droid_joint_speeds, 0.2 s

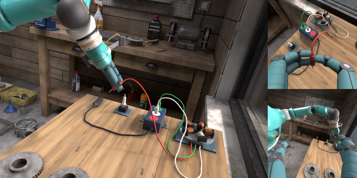R joints 63 55 3 101 136 -81 27, 463 -140 260, -18 98 -8, 94 20 26, 126, tips 0 -75 146, 12 74 147, -12 74 147. L joints 138 59 -96 95 -102 90 8, 634 197 162, 45 37 -82, 58 -82 -5, 4, tips 0 11 128, 12 -10 129, -12 -10 130. Torso joints 352. Base. Camera 811 -322 398, -23 89 -40, 94 30 14

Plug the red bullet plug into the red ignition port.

[0.00, 0.00, 0.00, 0.00, 0.00, 0.00, 0.00, 0.00, 0.000, 0.000, 0.000, 0.000, 0.000, 0.000, 0.000, 0.000, 0.000, 0.03, -0.18, -0.23, -0.25, -0.57, 0.14, 0.20, 1.00, 0.000, 0.000, 0.000, 0.000, 0.000, 0.000, 0.000, 0.000, 0.000, 0.000, 0.000, 0.000, 0.00]
